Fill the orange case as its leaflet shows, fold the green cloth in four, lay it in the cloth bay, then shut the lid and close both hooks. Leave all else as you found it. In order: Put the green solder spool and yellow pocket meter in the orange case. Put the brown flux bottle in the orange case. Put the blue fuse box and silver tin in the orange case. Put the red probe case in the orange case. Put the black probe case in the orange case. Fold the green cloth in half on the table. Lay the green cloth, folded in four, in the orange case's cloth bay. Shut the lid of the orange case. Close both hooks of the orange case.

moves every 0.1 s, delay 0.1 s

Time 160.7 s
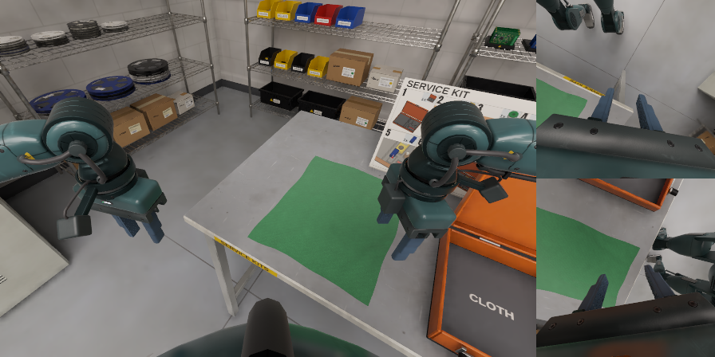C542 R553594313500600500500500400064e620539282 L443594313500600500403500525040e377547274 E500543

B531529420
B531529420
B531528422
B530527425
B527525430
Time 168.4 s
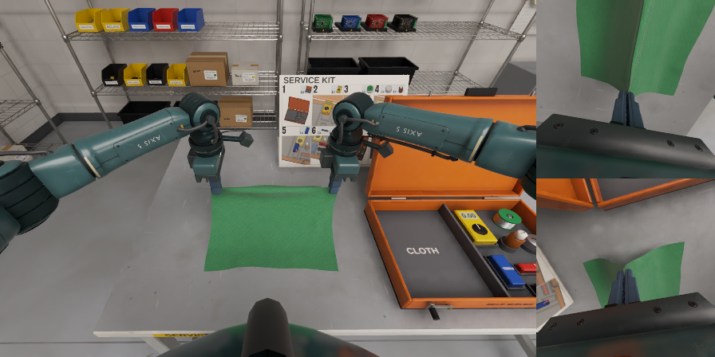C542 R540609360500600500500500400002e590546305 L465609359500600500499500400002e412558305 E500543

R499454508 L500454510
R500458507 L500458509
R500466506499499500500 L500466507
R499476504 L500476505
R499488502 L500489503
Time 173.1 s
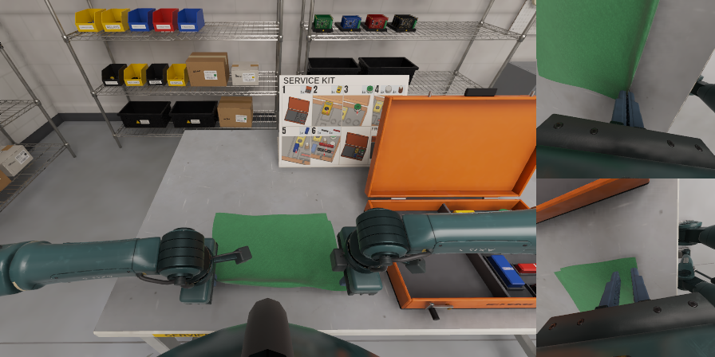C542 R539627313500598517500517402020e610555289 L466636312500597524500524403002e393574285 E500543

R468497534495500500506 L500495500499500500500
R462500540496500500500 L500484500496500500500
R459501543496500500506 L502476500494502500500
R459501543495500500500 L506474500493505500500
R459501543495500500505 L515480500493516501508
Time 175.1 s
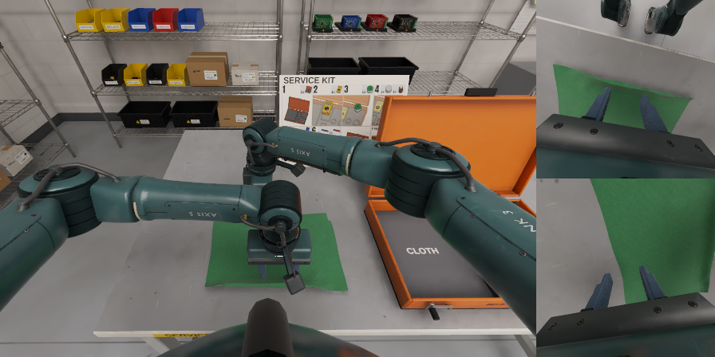C542 R495625358500600497500497400048e551556312 L503625310500600499400500500050e428563308 E500543

R499509500500499500493 L499509503500500500494
R498518501500499500487 L498518505501500500489
R497522501 L497524506
R497521501 L497524506500500500497
R498518500501500500500 L497521505
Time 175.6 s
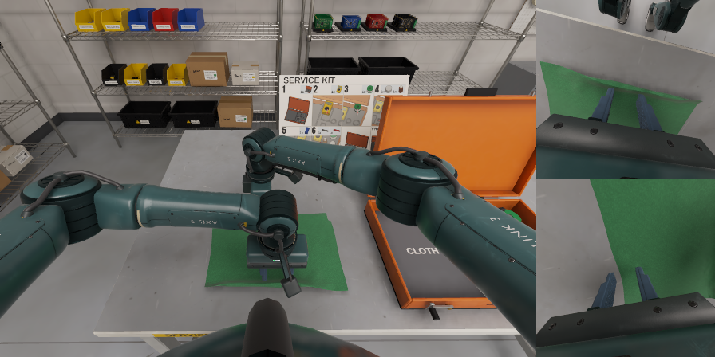C542 R495632358500600496501496400035e548559311 L502632312500600500400500500038e427566307 E500543

R499515500 L499517503
R500513500 L500514501501500500500
R500511500 L500512499
R499507500 L500508499
hold
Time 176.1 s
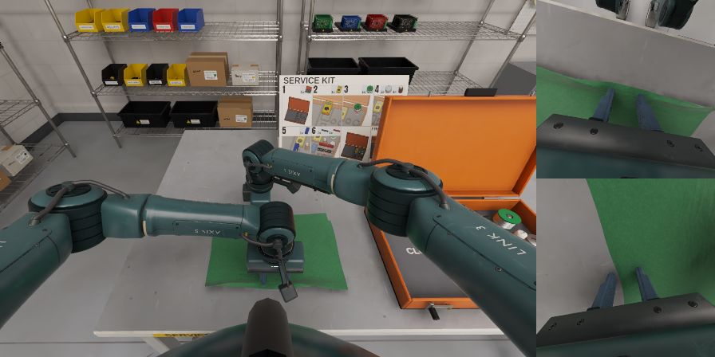C542 R494639359500600497501497400035e544563309 L501639314500600501400500500038e428570306 E500543

hold
hold
R500504499500500501493 L499504499499500499490
R500505498500500501486 L499503499499500499490
R499505497 L499502500500500499490
R500505498500501500490 L499502500500500500490
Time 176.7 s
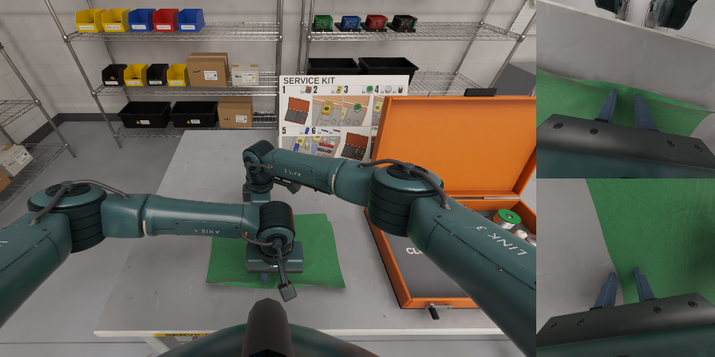C542 R494639358500600497502497400026e545563310 L501639314500600500400500500028e428569306 E500543

R500505497500501500490 L498502500500500500490
R501505495500500500491 L498502500499500500491
R501504494 L498502500499499500494
R501503493499500499495 L498501500500499500495
R501502493498500499495 L498500500
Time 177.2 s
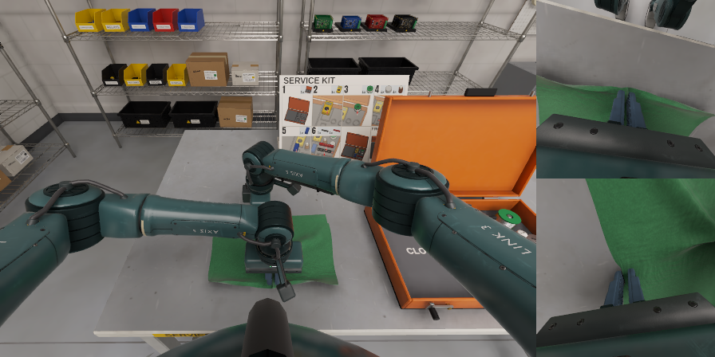C542 R494639357499600498501498400010e547563310 L500639313500600500400500500006e427569306 E500543

R502503493 L498499500
hold
R503503499 L500498500
R503502498 L500497500
R503502499
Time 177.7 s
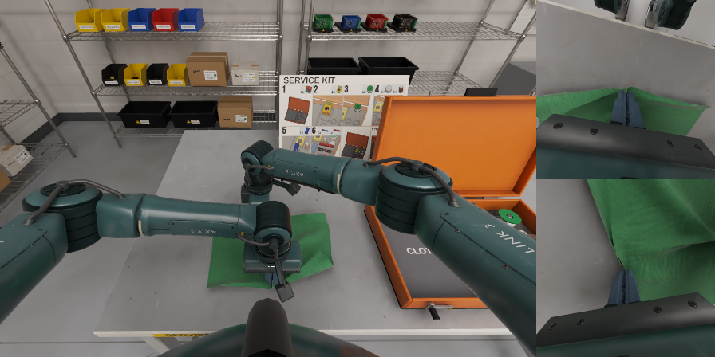C542 R493637356500600497501497400002e548563310 L500639313500600500400500499002e426569306 E500543

hold
R502502499
hold
hold
hold
hold
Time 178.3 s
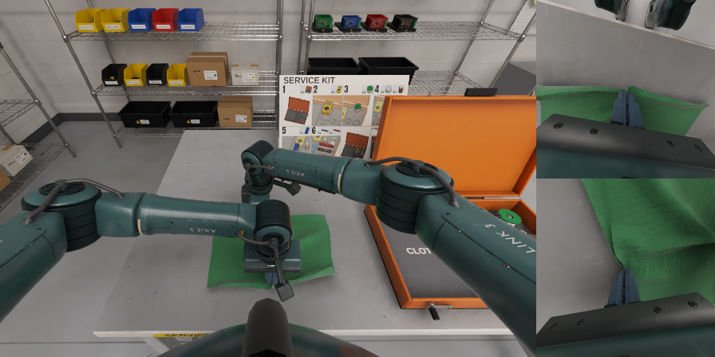C542 R494637355500600497501497400002e548563310 L500638313500600500400500499002e426569306 E500543

R502494499 L500492500
R502486499 L500484500
R501479500 L500479500
R500478500 L500478499
R500480500 L500479500
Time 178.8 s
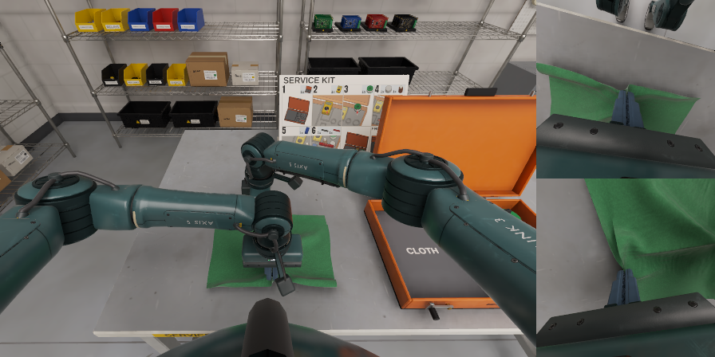C542 R494631355500600497501497400002e550560311 L500631313500600500400500499002e426566307 E500543

R500483500 L500484500
R500490500 L500491500
hold
L500500500
hold
hold
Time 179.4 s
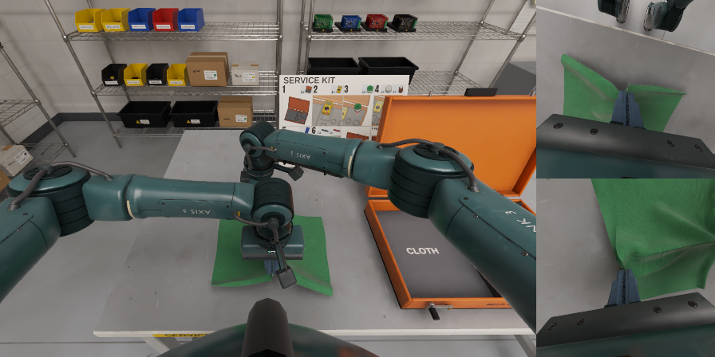C542 R494625355500600497501497400002e552556312 L500626313500600500400500499002e425563308 E500543

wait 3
R494491499501500500500 L494491499
R487481498 L487481498
R480473497501500500500 L481473497
R478470497501500500500 L478469497e478488497
R477468497 L477468497
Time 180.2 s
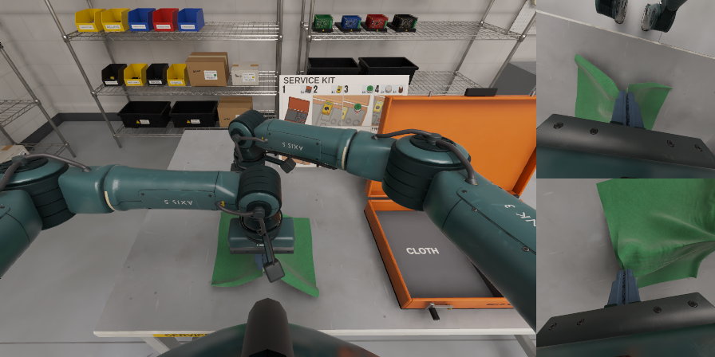C542 R488617354500600498501498400002e549553312 L494617312500600501400500499002e420559308 E500543

R477467497501500500500 L478468496
R478469497 L480469496
R484474497501500501500 L485474497500501502500
R499492498501500504500 L500493498499501505500
R515512499500500508500 L516512499499500508500
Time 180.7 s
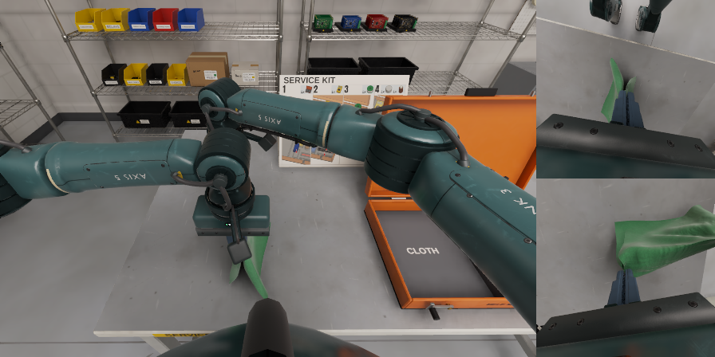C542 R478602353498600500501500400002e543545313 L485602311497600500400497500002e412551307 E500543

R525523501500500509500 L524522500500499508500
R526524501500500508500 L525524500500500507500
R524523500500500506500 L524523500500500507500
R524522500499500506500 L525522500500500506500
R522519500499500505500 L522519500500500505500
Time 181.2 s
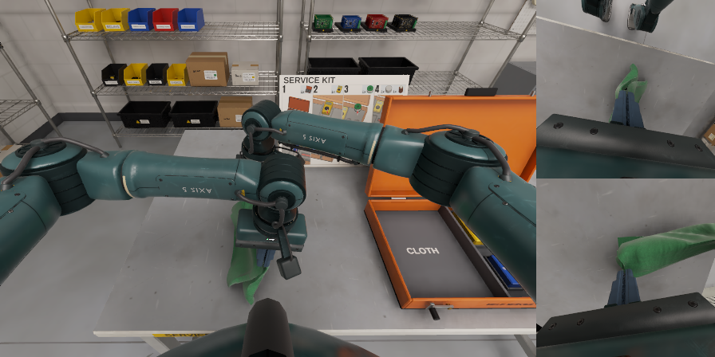C542 R491614353484599500501500400002e562553312 L498614311483599500401483499002e432556311 E500543

R517515500500500504500 L516515500500500504500
R508508499 L508507500
R502503500500500501500
L500500500
R500499500
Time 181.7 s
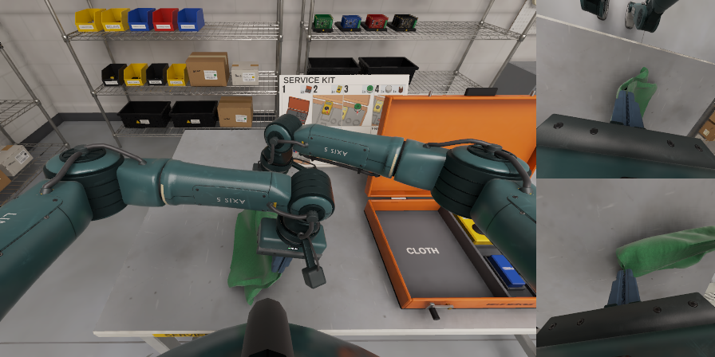C542 R496618353480598500501500400002e568556311 L502618310480598500402480499002e438557311 E500543

hold
hold
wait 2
B500498500
B500495500
B500491500
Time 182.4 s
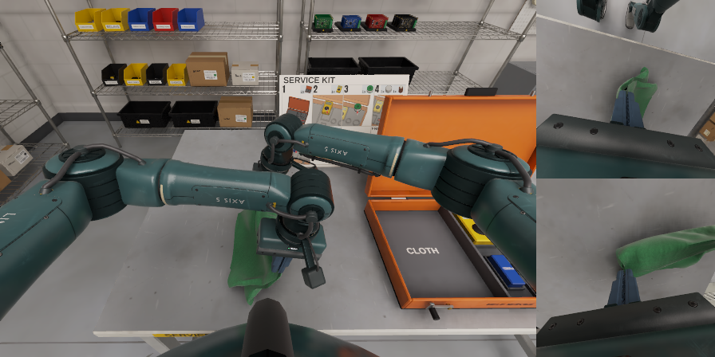C542 R496618353480598500501500400002e568556311 L502618310480598500402480499002e438557311 E500543

B500487500
B500484500
B500481500
B500478500
B500476500
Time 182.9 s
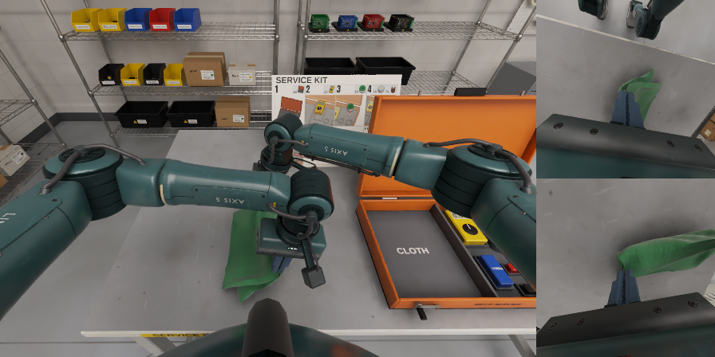C542 R496618353480598500501500400002e568556311 L502618310480598500402480499002e438557311 E500543

B500473500
B500470500
B500468500
B500466500
B500464500
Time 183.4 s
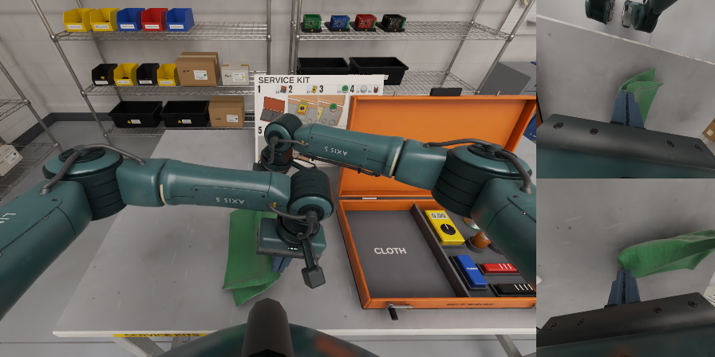C542 R496618353480598500501500400002e568556311 L502618310480598500402480499002e438557311 E500543

B500463500
B500462500
B500461500
B500460500
B500460500
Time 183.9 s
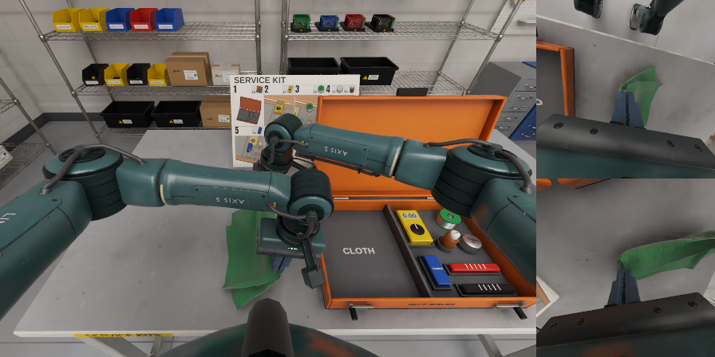C542 R496618353480598500501500400002e568556311 L502618310480598500402480499002e438557311 E500543

B500460500
B500461500
B500462500
B500463500
B500463500
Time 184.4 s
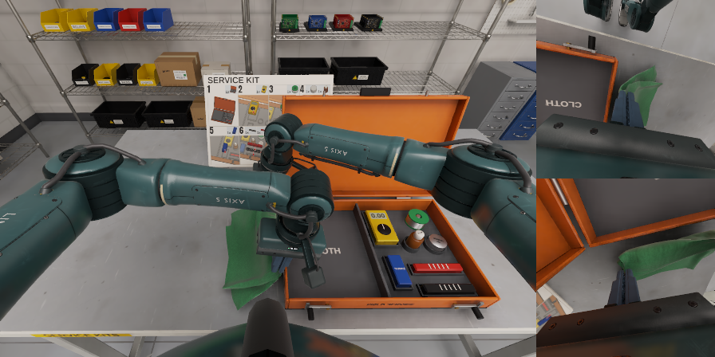C542 R496618353480598500501500400002e568556311 L502618310480598500402480499002e438557311 E500543

B500465500
B500467500
B500470500
B500472500
B500474500
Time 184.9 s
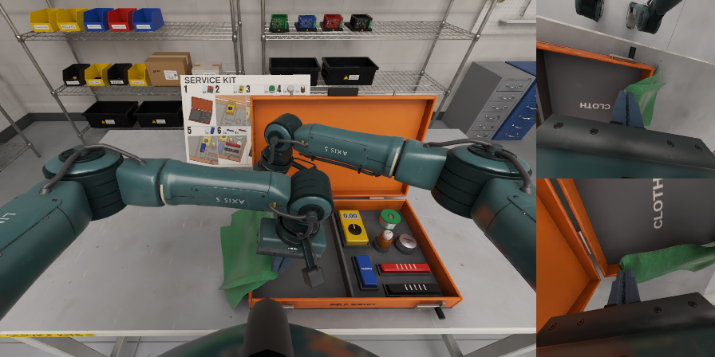C542 R496618353480598500501500400002e568556311 L502618310480598500402480499002e438557311 E500543

B500477500
B500480500
B500483500
B500486500
B500490500
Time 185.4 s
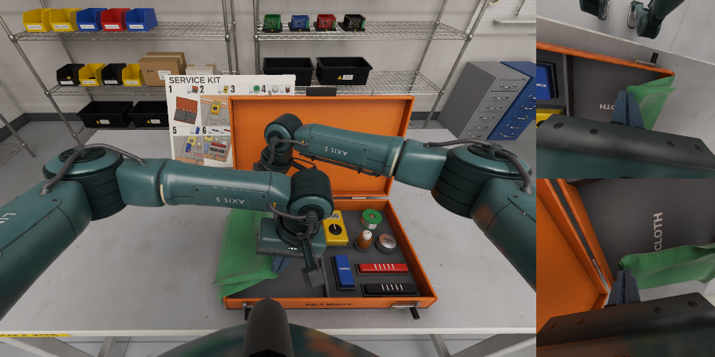C542 R496618353480598500501500400002e568556311 L502618310480598500402480499002e438557311 E500543

B500493500
hold
hold
hold
hold
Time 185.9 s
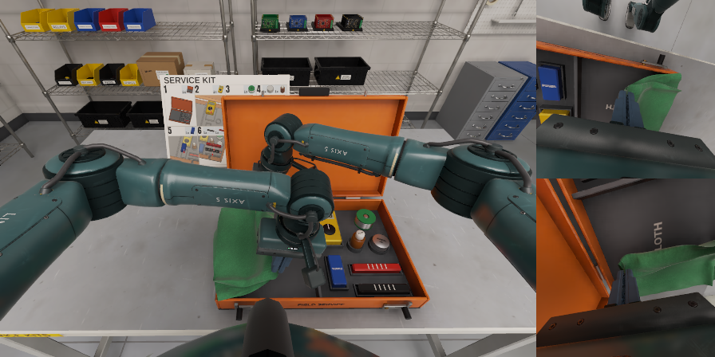C542 R496618353480598500501500400002e568556311 L502618310480598500402480499002e438557311 E500543

hold
R509503500500500501500 L509503500500500501500
R518507500500500502500 L518507500500500502500
R524511500500500503500 L523510499500500503500
R523512500500500503500 L523512499500500503500
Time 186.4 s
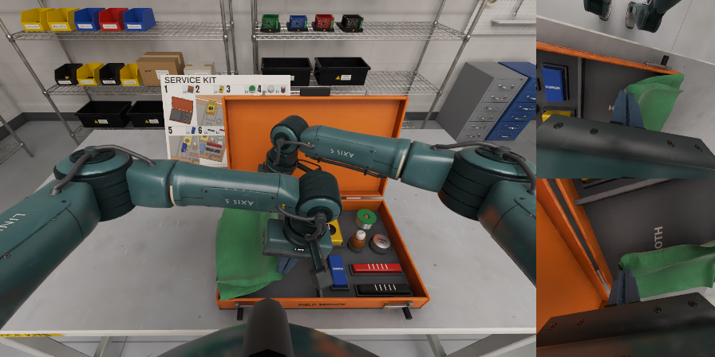C542 R499619353479598500501500400002e572557310 L506619311479598500402479499002e443558311 E500543

R519515500499501502500 L519515500
R514516500 L515517500500500501500
R509518500500500501500 L509518500
R506519501 L506519500
R503519500 L503518501
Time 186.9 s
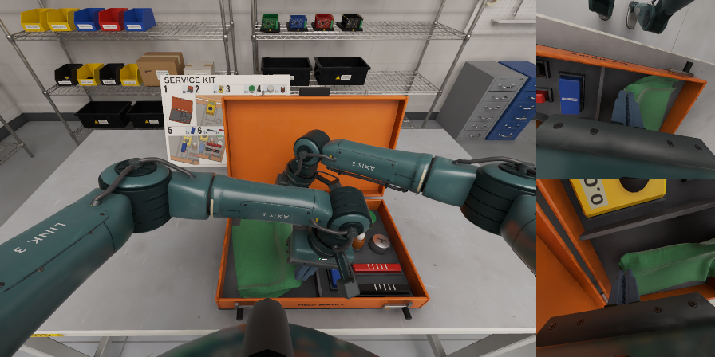C542 R508627353475597500500500400002e579561307 L515627310475597500403475499002e454561309 E500543

R501516500 L502516500
R500509500 L501509499
hold
R500500500
L500500501
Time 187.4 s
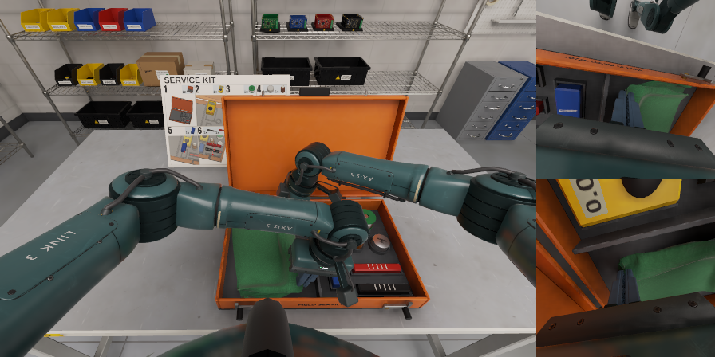C542 R509633353475597500500500400002e579564306 L516634310475597500403475500002e456564308 E500543

hold
R500500500500500500518 L500500500500500500518
hold
hold
hold
